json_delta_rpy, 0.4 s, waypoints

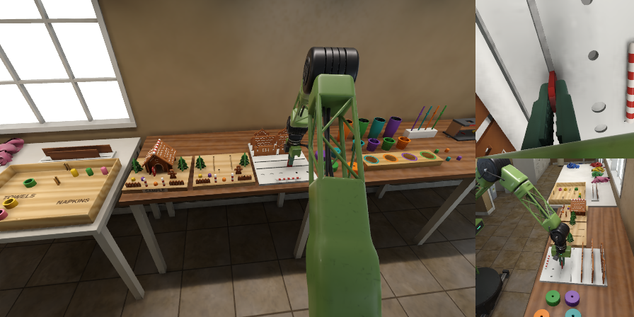R 931 -201 15, 0 0 -100, -100 0 0, 6. Base. Camera 27 185 757, 80 -9 -60, -11 -99 0

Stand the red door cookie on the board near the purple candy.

{"arm": {"position": {"x": -1.4, "y": 37.8, "z": 40.0}, "rotation": {"roll": 0.0, "pitch": -0.2, "yaw": 7.3}, "grip": 0.00}, "base": {"forward": 0.0, "left": -0.5, "turn_left": 0.0}}
